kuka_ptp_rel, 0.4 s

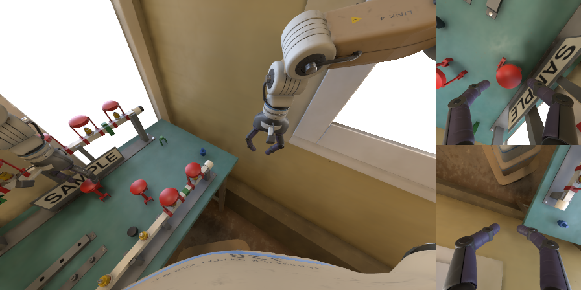R joints 122 23 -116 107 -69 24 107, 379 -199 212, -1 0 -100, 44 90 0, 30, tips 0 -23 146, 0 23 146. L joints 110 52 -123 89 -71 14 25, 404 420 125, -1 -5 -100, 19 98 -5, 67, tips 0 42 146, 0 -42 147. Torso joints 540. Base. Camera 97 -10 587, 65 -10 -75, -15 -99 0

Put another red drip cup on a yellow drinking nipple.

L: PTP_REL {A1 -3.40, A2 -1.57, A3 -0.16, A4 0.59, A5 2.14, A6 -3.97, A7 2.36}
L: GRIP(61.1)
L: SET_thumb({thumb_x 0.0, thumb_y -2.3, thumb_z 0.0})
L: SET_index({index_x 0.0, index_y 2.4, index_z -0.1})
